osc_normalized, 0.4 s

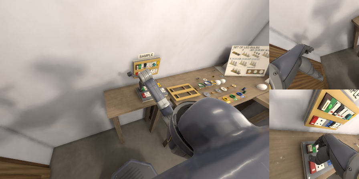R 512 -398 76, 9 8 -99, 63 -78 0, 22, tips 15 21 124, 15 73 125, 7 43 74, -10 41 66, -22 39 59. L 389 322 315, 0 0 -100, -100 0 0, 96, tips 15 12 123, 21 -106 124, 4 -106 125, -13 -107 122, -28 -104 102. Base. Head -35 45. Camera 100 -46 586, 59 -40 -70, -57 -82 0

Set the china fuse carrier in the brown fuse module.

[-0.031, 0.010, -0.001, -0.097, 0.067, 0.629, 0.54, 0.000, 0.000, 0.000, 0.000, 0.000, 0.000, 0.000, 0.000, 0.000, 0.000, 0.000, 0.000, 0.000, 0.000, 0.000, 0.000, 0.000, 0.000, 0.000, 0.000, 0.000, -1.00, 0.000, 0.000, 0.000, 0.000, 0.000, 0.000, 0.000, 0.000, 0.000, 0.000, 0.000, 0.000, 0.000, 0.000, 0.000, 0.000, 0.000, 0.000, 0.000, 0.000]
